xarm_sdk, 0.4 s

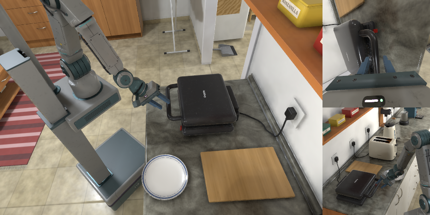R 212 -425 114, 46 -46 -76, -54 54 -65, 40. Camera -201 -891 783, 43 51 -74, 68 -72 -10
arm.set_servo_cartesian([212.4, -425.1, 114.5, -139.6, -0.2, -134.8])
arm.set_gripper_position(308)

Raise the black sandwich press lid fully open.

arm.set_servo_cartesian([232.1, -444.8, 81.0, -139.6, -0.3, -134.8])
